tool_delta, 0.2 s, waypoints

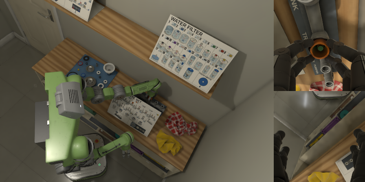R 93 1614 358, 0 100 0, -20 0 98, 126, tips 18 -74 147, 18 74 147, -18 74 147, -18 -74 147. L 318 1669 821, 0 100 0, 74 0 68, 23, tips 19 20 146, 18 -19 147, -18 -17 147, -18 19 147. Base. Camera 1775, 10 88 46, 99 -12 0

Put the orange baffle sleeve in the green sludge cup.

R500500500i500500500m500500500 L500501498500500500509t500505500i500493500m500493500r500506500 B500500500
